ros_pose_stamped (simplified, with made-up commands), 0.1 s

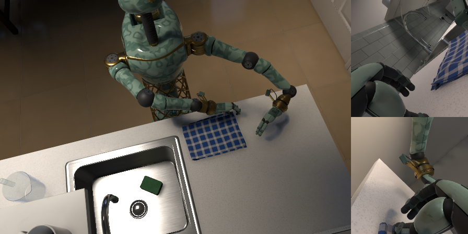R 343 278 943, 13 48 -87, 22 84 49, 16, tips 13 25 105, 17 53 105, 3 54 105. L 459 362 952, 37 -45 -81, -52 62 -58, 40, tips 13 -13 105, 18 -66 105, 3 -66 105. Camera 874 36 2182, -42 -1 -91, 21 97 -11
right_pose: {position: {x: 0.3430, y: 0.2778, z: 0.9428}, orientation: {x: 0.126, y: 0.959, z: 0.253, w: 0.033}}
right_gripper: {position: 0.0158}
right_thumb: {thumb_x: 0.0130, thumb_y: 0.0251, thumb_z: 0.1046}
right_index: {index_x: 0.0175, index_y: 0.0532, index_z: 0.1054}
right_middle: {middle_x: 0.0032, middle_y: 0.0537, middle_z: 0.1049}
left_pose: {position: {x: 0.4591, y: 0.3620, z: 0.9517}, orientation: {x: -0.324, y: 0.895, z: -0.288, w: 0.104}}
left_gripper: {position: 0.0403}
left_thumb: {thumb_x: 0.0131, thumb_y: -0.0128, thumb_z: 0.1048}
left_index: {index_x: 0.0176, index_y: -0.0656, index_z: 0.1054}
left_middle: {middle_x: 0.0033, middle_y: -0.0658, middle_z: 0.1050}

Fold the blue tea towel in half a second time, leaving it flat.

right_pose: {position: {x: 0.3457, y: 0.2703, z: 0.9642}, orientation: {x: 0.130, y: 0.958, z: 0.253, w: 0.033}}
right_gripper: {position: 0.0210}
right_thumb: {thumb_x: 0.0130, thumb_y: 0.0211, thumb_z: 0.1046}
right_index: {index_x: 0.0175, index_y: 0.0572, index_z: 0.1054}
right_middle: {middle_x: 0.0032, middle_y: 0.0577, middle_z: 0.1049}
left_pose: {position: {x: 0.4591, y: 0.3620, z: 0.9518}, orientation: {x: -0.324, y: 0.895, z: -0.289, w: 0.104}}
left_gripper: {position: 0.0401}
left_thumb: {thumb_x: 0.0130, thumb_y: -0.0131, thumb_z: 0.1048}
left_index: {index_x: 0.0175, index_y: -0.0658, index_z: 0.1054}
